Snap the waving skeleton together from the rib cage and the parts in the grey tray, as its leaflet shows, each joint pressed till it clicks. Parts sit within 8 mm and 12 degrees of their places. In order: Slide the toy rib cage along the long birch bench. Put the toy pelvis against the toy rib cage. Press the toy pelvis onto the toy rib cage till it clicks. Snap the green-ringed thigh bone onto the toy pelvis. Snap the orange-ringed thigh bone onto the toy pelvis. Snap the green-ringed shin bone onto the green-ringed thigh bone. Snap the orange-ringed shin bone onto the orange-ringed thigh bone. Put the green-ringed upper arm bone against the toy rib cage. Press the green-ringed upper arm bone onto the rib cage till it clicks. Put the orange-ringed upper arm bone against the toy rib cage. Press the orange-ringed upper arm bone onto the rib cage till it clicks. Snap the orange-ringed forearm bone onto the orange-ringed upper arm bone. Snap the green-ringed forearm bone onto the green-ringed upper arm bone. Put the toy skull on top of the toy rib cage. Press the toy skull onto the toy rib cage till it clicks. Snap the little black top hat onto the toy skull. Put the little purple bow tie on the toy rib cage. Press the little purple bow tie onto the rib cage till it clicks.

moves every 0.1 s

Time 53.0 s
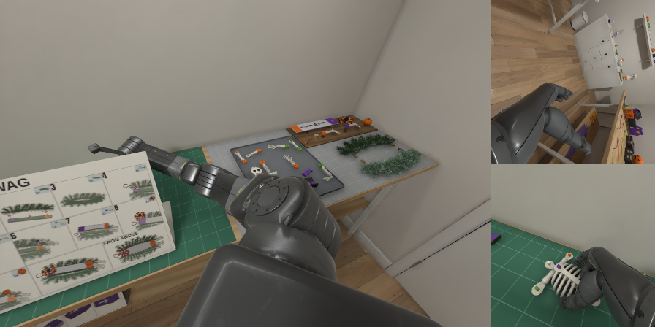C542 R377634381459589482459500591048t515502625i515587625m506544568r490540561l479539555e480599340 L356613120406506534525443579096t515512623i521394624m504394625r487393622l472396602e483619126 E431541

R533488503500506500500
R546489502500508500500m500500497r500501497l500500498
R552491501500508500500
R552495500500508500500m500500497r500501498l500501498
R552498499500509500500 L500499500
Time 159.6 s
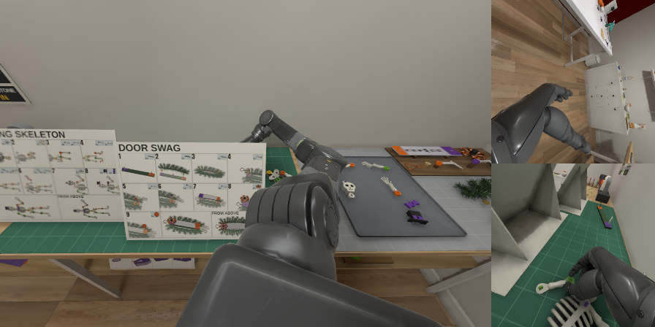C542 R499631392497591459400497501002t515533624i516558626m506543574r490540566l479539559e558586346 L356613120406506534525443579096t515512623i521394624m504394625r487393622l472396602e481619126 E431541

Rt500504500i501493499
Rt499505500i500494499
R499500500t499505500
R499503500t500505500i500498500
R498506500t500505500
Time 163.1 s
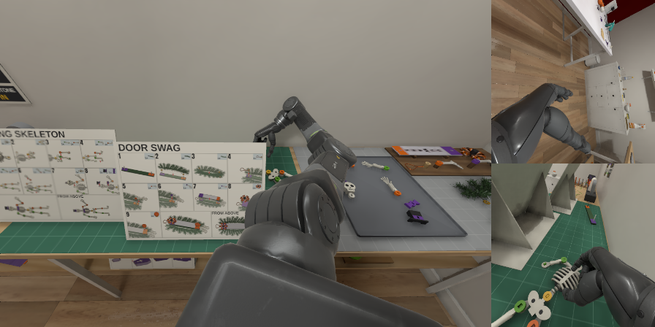C542 R521619401492591459401497514025t515519624i515574625m506544574r491541566l479539559e562580346 L356613120406506534525443579096t515512623i521394624m504394625r487393622l472396602e481619126 E431541

R517493506499521499500e517507483
R517496506499522500500e517509482
R517498506500522500500e517510481
R517499505500522500500e517509480
R518498505500522500500
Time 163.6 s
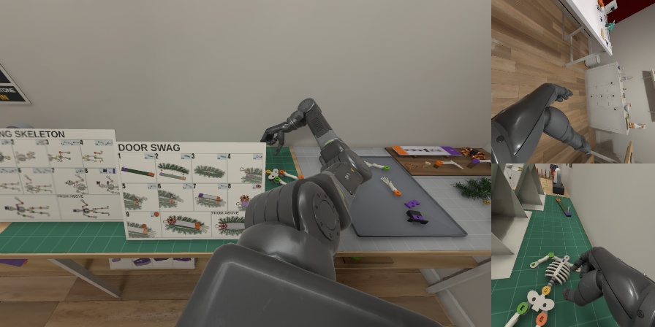C542 R529618404478591464412498548025t515519624i515574625m506544574r491541566l479539559e569584338 L356613120406506534525443579096t515512623i521394624m504394625r487393622l472396602e481619126 E431541

R518499504500522500500
R518499504500522500500
R518499504500522500500
R518499504500522500500
R518499503499521500500e506515481
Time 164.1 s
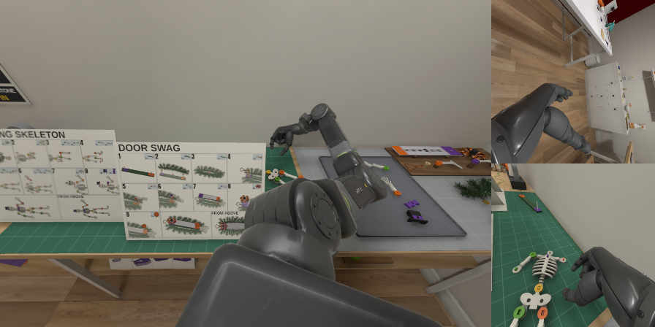C542 R537618407466590473435498576025t515519624i515574625m506544574r491541566l479539559e576588329 L356613120406506534525443579096t515512623i521394624m504394625r487393622l472396602e481619127 E431541

R519499502499521500500e505516481
R518499503500522500500
R519499502500522500500
R518499502500522500500
R519499501500522500500
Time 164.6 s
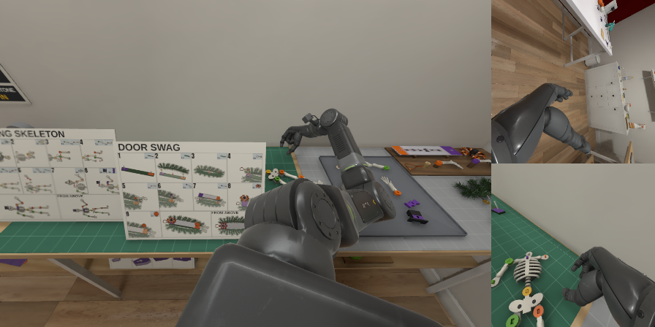C542 R546617409459590486466498594025t515519624i515574625m506544574r491541566l479539559e579593320 L356613120406506534525443579096t515512623i521394624m504394625r487393622l472396602e481619126 E431541

R519499502500521500500
R519499501500521500500
R519499501500522500500
R518499500500522500500
R519499500500522500500
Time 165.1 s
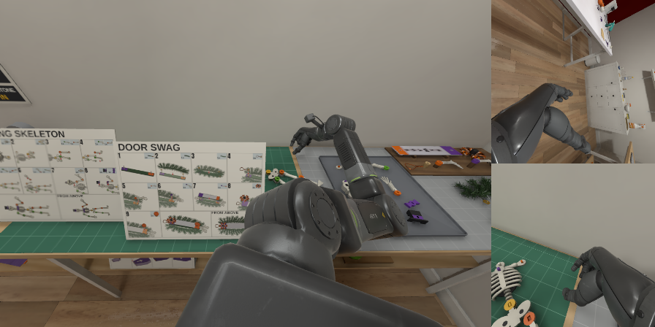C542 R555617410456590500497498600025t515519624i515574625m506544574r491541566l479539559e582596311 L356613120406506534525443579096t515512623i521394624m504394625r487393622l472396602e481619127 E431541

R519499500500522500500
R519499500501522500500
R518499500500521500500
R518499499500521501500
R518499499500522501500
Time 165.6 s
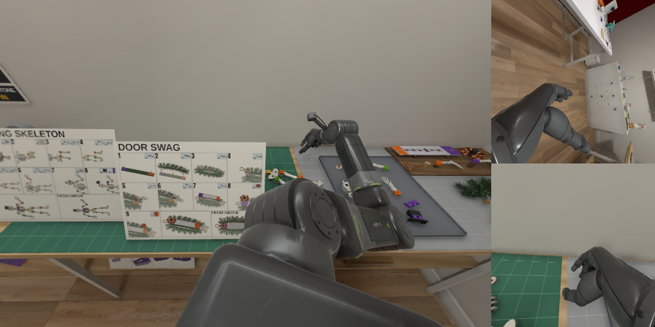C542 R565617411458589517535499594025t515519624i515574625m506544574r491541566l479539559e583598305 L356613120406506534525443579096t515512623i521394624m504394625r487393622l472396602e481619127 E431541

R519500498501522500500
R519499498501522500500
R518499498500521500500
R519499498500522500500
R519499498500522500500
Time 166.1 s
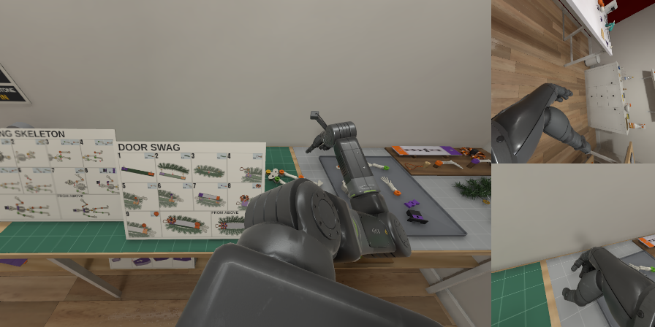C542 R575617410467589531566498575025t515519624i515574625m506544574r491541566l479539559e582601303 L356613120406506534525443579096t515512623i521394624m504394625r487393622l472396602e481619127 E431541

R519499498500522500500
R518499498500522500500
R518499498501522500500
R518499497501522500500
R518499496501521500500
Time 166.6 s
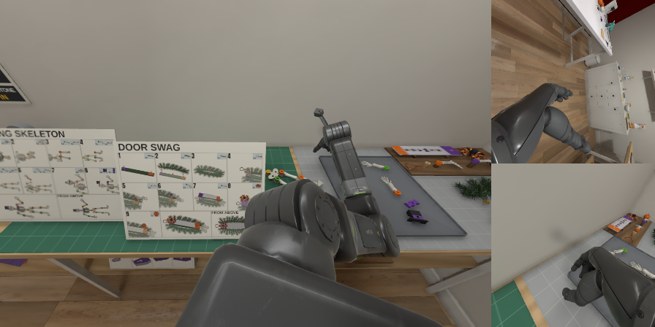C542 R585617410479588542588498547025t515519624i515574625m506544574r491541566l479539559e579604304 L356613120406506534525443579096t515512623i521394624m504394625r487393622l472396602e481619127 E431541

R519499496500522500500e496501506
R519499496500522500500e497500508
R519499497500522500500e496500510
R518500496500521500500e495501511
R518499496501521500500e495500511
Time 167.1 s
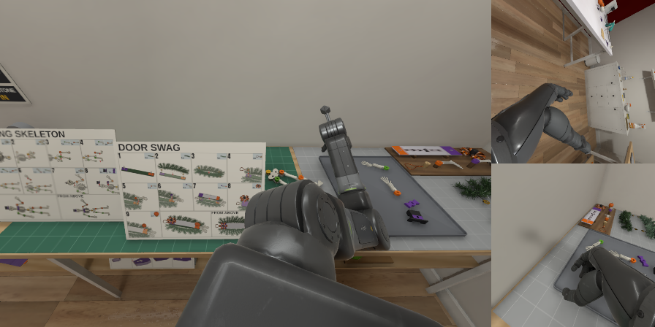C542 R595617408494588547599499514025t515519624i515574625m506544574r491541566l479539559e576605308 L356613120406506534525443579096t515512623i521394624m504394625r487393622l472396602e481619127 E431541

R518499495501522499500
R519499495501522499500
R519499495500522500500
R519498495500522500500
R518498494500522500500
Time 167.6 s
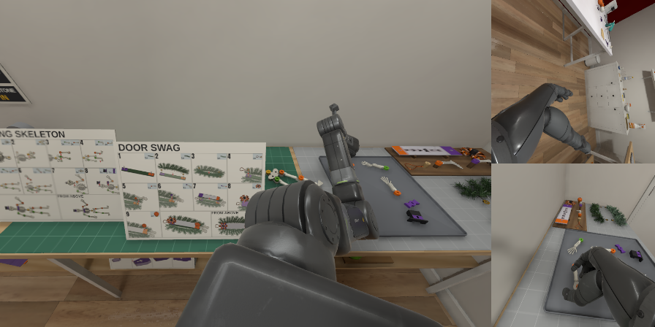C542 R605617406512587547598499478025t515519624i515574625m506544574r491541566l479539559e573605315 L355613120406506534525443579096t515512623i521394624m504394625r487393622l472396602e481619127 E431541

R518499494501522499500
R519500494501522500500e497492515
R519501494501522500500
R519504493500522500500
R518509493500521499500
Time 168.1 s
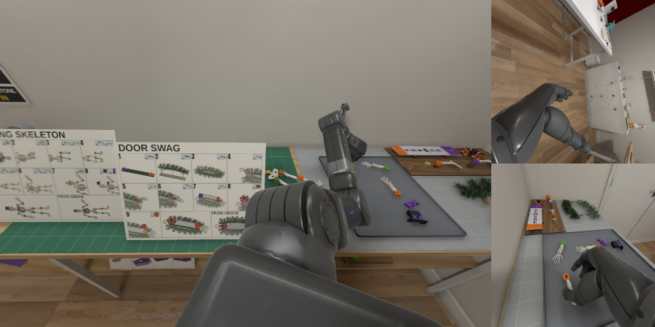C542 R614618403526587542585500448025t515519624i515574625m506544574r491541566l479539559e571602322 L355613120406506534525443579096t515512623i521394624m504394625r487393622l472396602e481619127 E431541

R516514494500519499500
R513518495501515499500
R507516497500509500500
R502511498500504500500
hold
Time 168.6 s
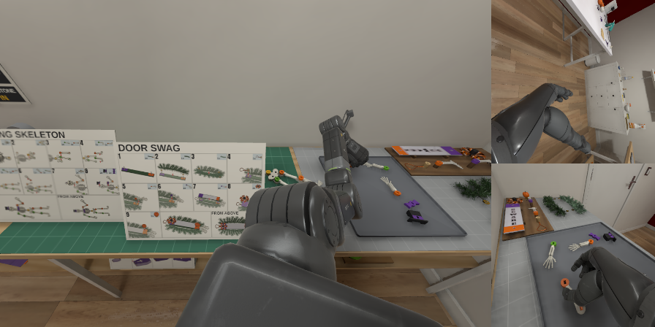C542 R620626401535587536572499431025t515519624i515574625m506544574r491541566l479539559e568601326 L355613120406506534525443579096t515512623i521394624m504394625r487393622l472396602e481619127 E431541

R499501499
R499499500
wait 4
R499497500
hold
hold
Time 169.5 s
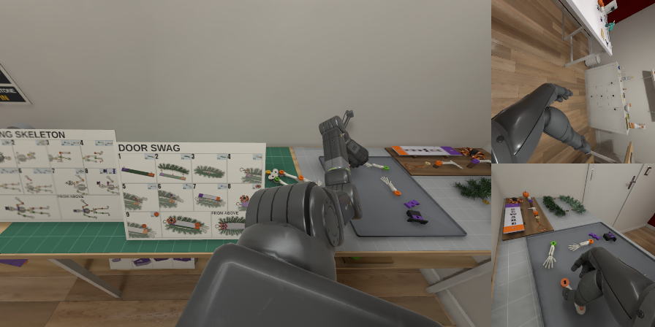C542 R620626401535587536572499431025t515519624i515574625m506544574r491541566l479539559e568602327 L355613120406506534525443579096t515512623i521394624m504394625r487393622l472396602e481619127 E431541

hold
R503509504t500503500i500498500
R507518508t500506500i500495500
R506522507
R502516503501499500500t500505500i500495500
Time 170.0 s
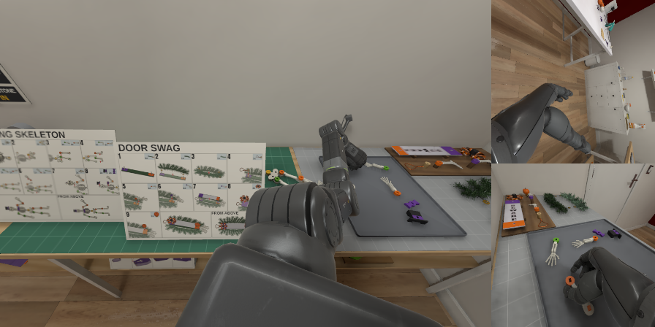C542 R622632403535587536572499431017t515525624i515570625m506544574r491541566l479539559e566601328 L355613120406506534525443579096t515512623i521394624m504394625r487393622l472396602e481619127 E431541

R500508500t500504500i500495500
R499503499t500504500i500495500
R499500499500500500500t500504500i500495500
Rt500505500i500495500
Ri500495500
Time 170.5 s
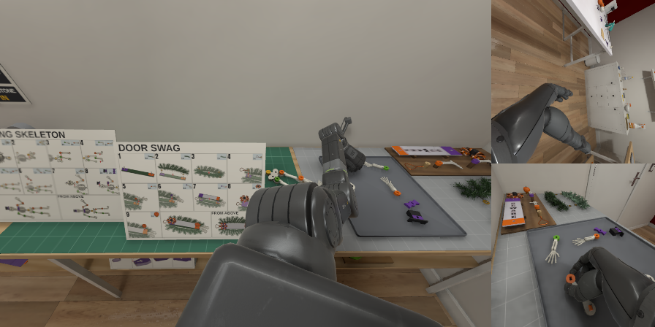C542 R623634403534587536573500432009t515530625i515564626m506544574r491541566l479539559e566602328 L355613120406506534525443579096t515512623i521394624m504394625r487393622l472396602e481619127 E431541

Rt500499500i500497500
Rt501506498i501493498r500500499
Rt501513496i502488496m500500497r499500497l500500498
Rt502519494i503484494
R498491501m500500497r500500497l501500497
